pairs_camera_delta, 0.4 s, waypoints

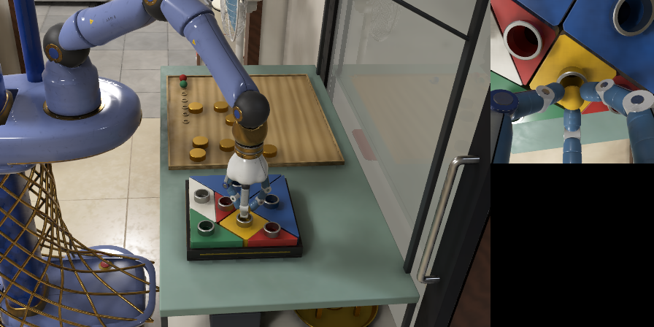R 0 98 1354, -5 82 57, 82 36 -45, 18, tips 0 -17 145, 15 9 145, -14 8 145. Base. Camera 1796, 5 -82 -58

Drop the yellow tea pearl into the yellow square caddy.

position x=-1 y=+10 z=+7 rotation rx=+0.0 ry=+0.1 rz=+0.0 grip=+4 thumb thumb_x=+0 thumb_y=-1 thumb_z=+0 index index_x=+1 index_y=+1 index_z=+0 middle middle_x=-1 middle_y=+1 middle_z=+0
